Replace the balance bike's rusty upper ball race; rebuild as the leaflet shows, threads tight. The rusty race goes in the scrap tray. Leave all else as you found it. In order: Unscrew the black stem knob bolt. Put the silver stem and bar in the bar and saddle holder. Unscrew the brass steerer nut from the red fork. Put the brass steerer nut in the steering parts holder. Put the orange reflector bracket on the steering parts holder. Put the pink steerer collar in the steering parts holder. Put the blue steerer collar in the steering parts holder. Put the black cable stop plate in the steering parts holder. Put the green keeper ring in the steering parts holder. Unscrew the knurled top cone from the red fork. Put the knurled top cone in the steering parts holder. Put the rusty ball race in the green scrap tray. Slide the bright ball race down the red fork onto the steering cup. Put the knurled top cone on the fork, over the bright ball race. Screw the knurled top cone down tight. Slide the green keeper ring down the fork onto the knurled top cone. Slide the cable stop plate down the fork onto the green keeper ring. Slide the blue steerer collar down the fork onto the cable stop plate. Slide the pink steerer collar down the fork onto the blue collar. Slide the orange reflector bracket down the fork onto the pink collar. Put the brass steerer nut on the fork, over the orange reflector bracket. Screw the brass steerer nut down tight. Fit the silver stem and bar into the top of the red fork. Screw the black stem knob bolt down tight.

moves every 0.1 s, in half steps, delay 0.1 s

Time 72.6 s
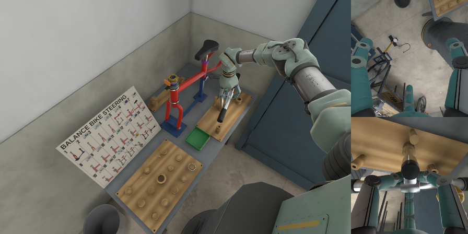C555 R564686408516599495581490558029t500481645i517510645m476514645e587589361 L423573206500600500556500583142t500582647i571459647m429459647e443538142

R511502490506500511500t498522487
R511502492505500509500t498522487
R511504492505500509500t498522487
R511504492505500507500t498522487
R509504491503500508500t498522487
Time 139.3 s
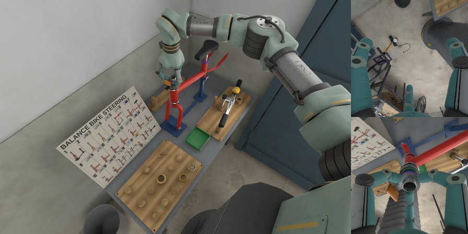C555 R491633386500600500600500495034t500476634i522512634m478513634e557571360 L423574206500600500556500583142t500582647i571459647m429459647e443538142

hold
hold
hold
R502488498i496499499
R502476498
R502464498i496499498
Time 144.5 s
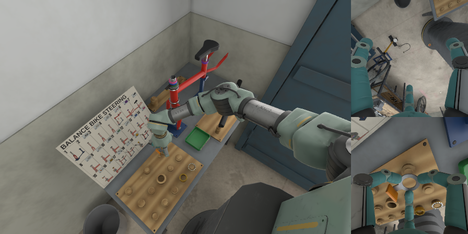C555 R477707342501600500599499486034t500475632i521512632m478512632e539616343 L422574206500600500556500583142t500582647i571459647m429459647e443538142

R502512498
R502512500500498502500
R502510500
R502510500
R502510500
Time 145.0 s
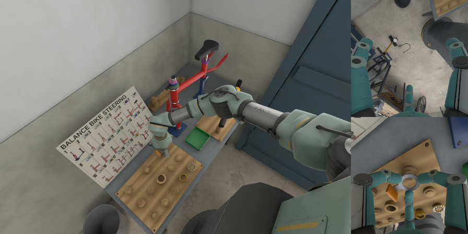C555 R477711341500600500599500486034t500475632i521512632m478512632e539618342 L422574206500600500556500583142t500582647i571459647m429459647e443538142

R504512499
R504512499
R504512499
R502510500
R502510500
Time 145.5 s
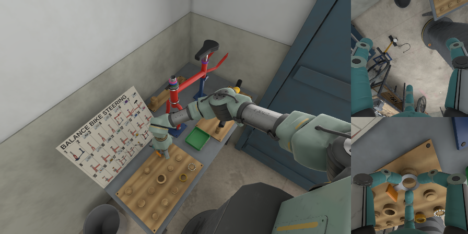C555 R477714341500600500599500486034t500475632i521512632m478512632e538620340 L422574206500600500556500583142t500582647i571459647m429459647e443538142

R500512498t500502499i497499498m506497496
R502512500
R502512500
R504510499
R504508499
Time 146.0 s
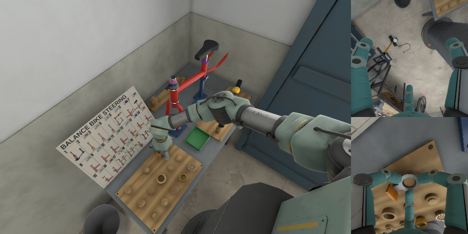C555 R476717341500600500599500487034t500475632i522512632m478512632e537621338 L422574206500600500556500583142t500582647i571459647m429459647e443538142

hold
R504496499
R502496500
hold
hold
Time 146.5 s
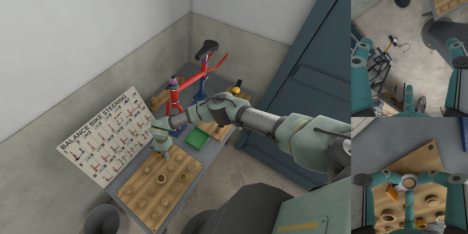C555 R477718341500600500599500486034t500475632i522512632m478512632e537622338 L422574205500600500556500583142t500582647i571459647m429459647e443538142

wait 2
Rt500502500i498499500m504498498
Rt500501500i499500500m502499500
Rt500499500i501500500m499500500
Rt500497500i502501500m498501500
Rt500496500i503502500m497502500
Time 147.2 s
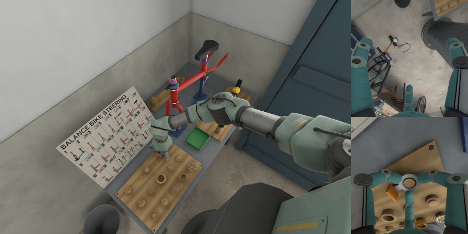C555 R476718341500600500599500487034t500475632i522512632m478513632e537622338 L422574205500600500556500583142t500582647i571459647m429459647e443538142

Rt500495500i504503500m496503500
Rt500495500i504503500m496502500
Rm497502500
R504496497
R504486497
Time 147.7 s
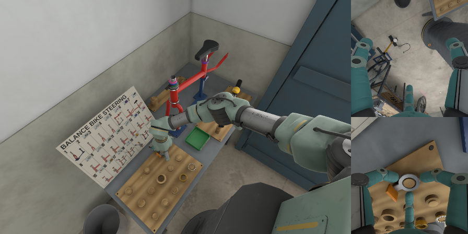C555 R476718341500600500599500486045t500469632i526515632m474515632e537622338 L422574206500600500556500583142t500582647i571459647m429459647e443538142

R504472499
R502452502
R504438501
R502440500
R504452499
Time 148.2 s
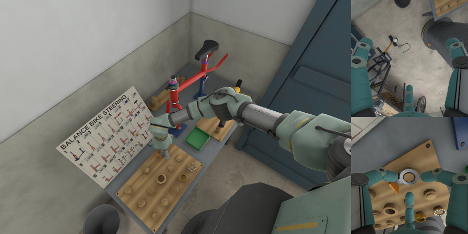C555 R476711341500600500599500487047t500468632i527516632m473516632e539618341 L422574206500600500556500583142t500582647i571459647m429459647e443538142

R502470498
hold
R502494500
hold
hold
Rt500498502i502501502m498501502
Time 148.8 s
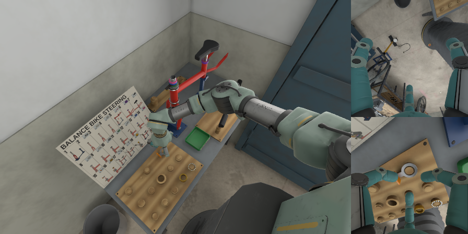C555 R476705341500600500599500486047t500468632i527516632m473516632e540614344 L422574206500600500556500583142t500582647i571459647m429459647e443538142

Rt500488510i511507510m489506510
Rt500470515i527516515m473516515
Rt500457512i536521513m464521513
Ri533519505m468519505
Rt500477499i521512499m479512499
hold
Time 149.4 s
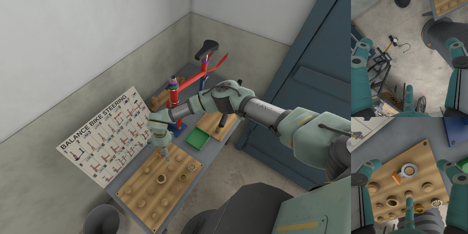C555 R476705341500600500599500486127t500428648i562536648m438536648e540614344 L422574206500600500556500583142t500582647i571459647m429459647e443538142

Rt500495499m496502499
hold
hold
R502484500t500513500i492495500m509495500
R502468500i489494500m512493500
R503442504t500511500i490494500m511494500
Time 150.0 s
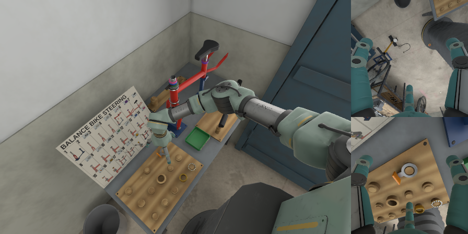C555 R476705341500600500599500487142t500420647i570540647m430540646e540614344 L422574206500600500556500583142t500582647i571459647m429459647e443538142

R505422505t500507500i490494500m510494500
R507396509t500506500i490494500m511494500
R508380513i490494500m511494500
R508368515t500505500i490494500m511494500
R508366515t500506500i490494500m511494500
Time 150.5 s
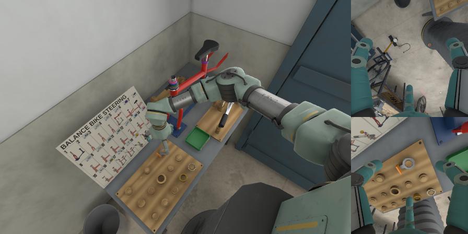C555 R477688343500600500599500486107t500436647i552530647m449530646e543604350 L422574206500600500556500583142t500582647i571459647m429459647e443538142

R508366513t500508500i490494500m511494500
R508366515t500509500i490494500m510494500
R508366515t500509500i490494500m510494500
R508366517t500509500i490494500m510494500
R509368519t500508500i489494500m510494500
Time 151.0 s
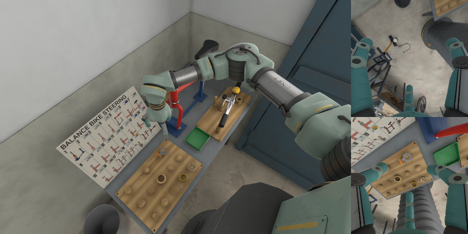C555 R478659346500600500599500486078t500447647i539522647m463522646e547586356 L422574206500600500556500583142t500582647i571459647m429459647e443538142

R511370525500502500500t500511500i491495500m504497500
R515374536t500512500i495497500m504497500
R521378550t500512500i497498500m503498500
R525392567t500502500i498499500m502499500
R531410583t500507498i490494497m511494497
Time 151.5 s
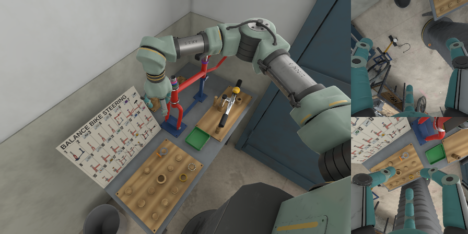C555 R480634352499600500599501486053t500461647i528516647m471516647e552570358 L422574206500600500556500583142t500582647i571459647m429459647e443538142

R536436600t500504500i499500500m501500500
R541458611t500509498i492495497m508495497
R542478615500502498500t500517495i484491492m516491492
R539490608t500501500i504502501m496502501
R531504583
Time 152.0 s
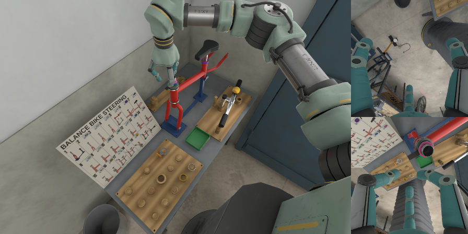C555 R487618374500600499599500485030t500473645i518511644m482511644e557561359 L423574206500600500556500583142t500582647i571459647m429459647e443538142

R522516556502500500500
R514526528
R507528509
R504520499
hold
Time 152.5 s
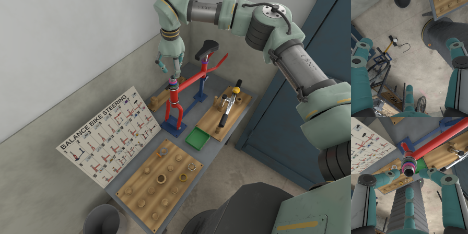C555 R492622387500600499599500485044t500470646i526515647m474515646e557563359 L423574206500600500556500583142t500582647i571459647m429459647e443538142

hold
hold
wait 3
R499498496
hold
hold
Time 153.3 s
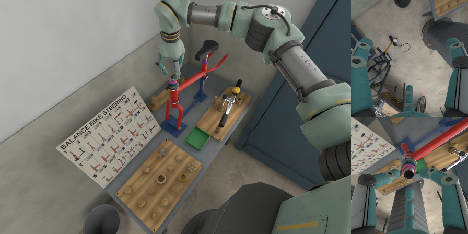C555 R492623386500600500599500485045t500470646i526515647m474515646e558564359 L423574206500600500556500583142t500582647i571459647m429459647e443538142

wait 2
R504506497
R504516497
R504530497
R502536500
R502536500
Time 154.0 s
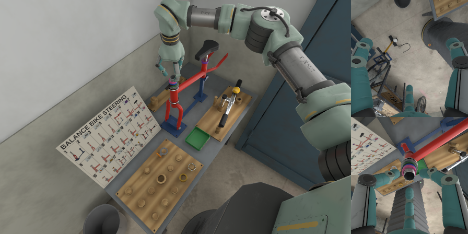C555 R492626386500600500599500485045t500470646i526515647m474515646e557566359 L423574206500600500556500583142t500582647i571459647m429459647e443538142

R502528500
R504520497
R504514497
hold
hold
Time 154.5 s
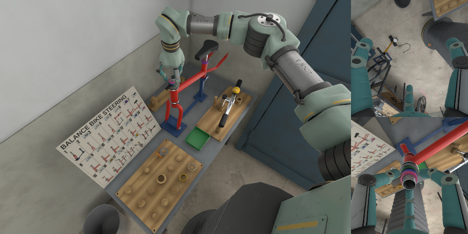C555 R492633386500600500599500485045t500470646i526515647m474515646e558569360 L422574206500600500556500583142t500582647i571459647m429459647e443538142

R502498498
Rt500507500i493496500m507496500
Rt500511500i490494500m510494500
Rt500508500i492496500m507496500
Rt500503499i495497498m505497498
Rt500507496i489494494m510494494
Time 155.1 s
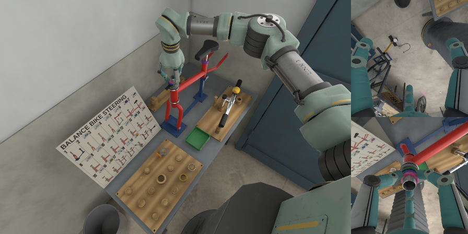C555 R491633386500600500599500485031t500477647i521512647m479512647e557569360 L422574206500600500556500583142t500582647i571459647m429459647e443538142

Rt500513494i483490490m516490491
Rt500513494
hold
Ri485492493m515492493
hold
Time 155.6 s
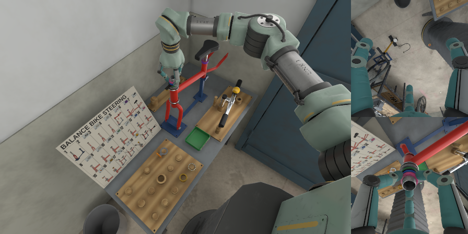C555 R492633386500600500599500485029t500477646i519511646m481511646e557570360 L423574206500600500556500583142t500582647i571459647m429459647e443538142

hold
R502486498t500514493i482490490m517489490
R504474497t500515493i481489489m518489490
R502462498
R504454497
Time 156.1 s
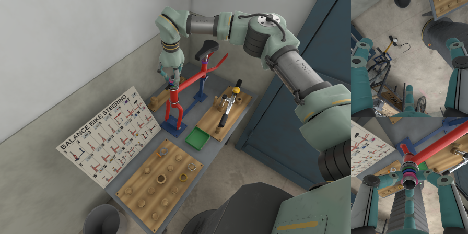C555 R491632386500600500599500485028t500478645i519511646m481511645e557569359 L422574206500600500556500583142t500582647i571459647m429459647e443538142

R503442496i481489490
R503434490
R500442472
R498458452
R494484422
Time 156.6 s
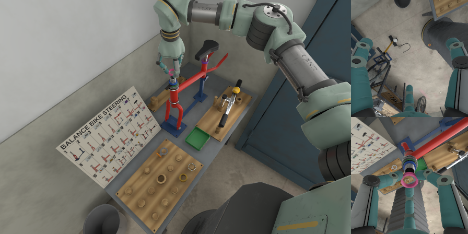C555 R492620385500600500599500485028t500478645i519511646m481511645e558562359 L423574206500600500556500583142t500582647i571459647m429459647e443538142

R492504396
R492524380
R491540376
R492556380
R491570386
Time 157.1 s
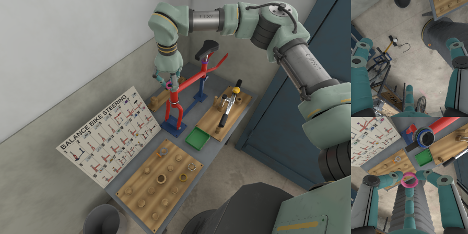C555 R490622364500600500599500485028t500478645i519511646m481511645e560563360 L423574206500600500556500583142t500582647i571459647m429459647e443538142

R492584398
R494596410
R496606424m518488490
R497614432
R498620442
